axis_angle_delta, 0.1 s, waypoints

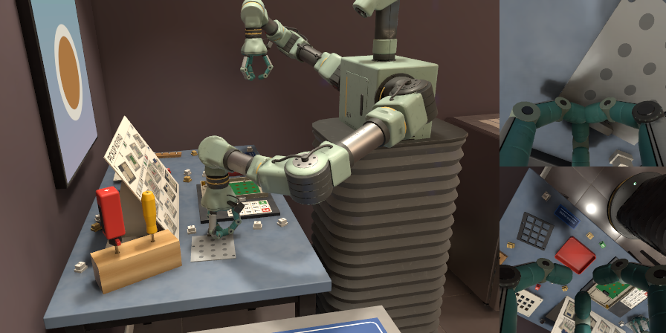R 340 -386 1190, 0 0 -100, -17 99 0, 25, tips 0 -21 132, 17 10 133, -18 10 133. L 538 158 863, 0 0 -100, 51 86 0, 0, tips 0 9 132, 5 0 132, -4 -5 133. Base. Camera 606 1185 1446, -14 -93 -35, -99 16 -4

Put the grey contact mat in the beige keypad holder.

right position: 0.0 0.0 0.0; rotation: -0.06 -0.04 1.00 0.7; gripper: 2.6; thumb: 0.0 -0.1 0.0; index: 0.0 0.0 0.0; middle: -0.1 0.1 0.0
left position: 0.0 0.0 3.5; rotation: -0.47 -0.74 -0.49 0.3; gripper: 0.1; thumb: 0.0 -1.0 -0.7; index: -1.4 0.6 -1.2; middle: 1.3 1.0 -1.2
base: 0.0 0.0 0.0
